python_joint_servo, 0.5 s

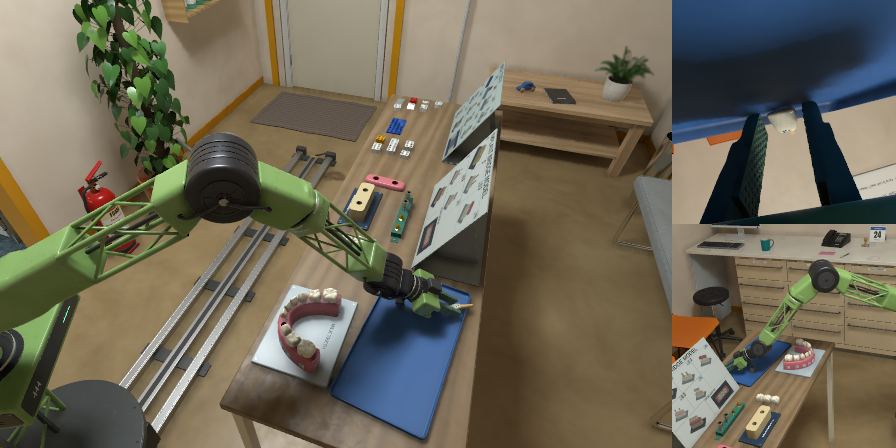R joints -2 59 83 29 -22 159, 1196 5 13, 83 -15 -53, 17 99 0, 30. Torso joints 535. Base. Camera 779 -595 913, 11 73 -68, 99 -15 0
arm.servo_j([-0.043, 1.025, 1.449, 0.513, -0.377, 2.769])
arm.gripper.move(0.030)
torso.move(0.535)
base.move(0.000, 0.000, 0.000)

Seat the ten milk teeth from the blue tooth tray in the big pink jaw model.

arm.gripper.move(0.009)
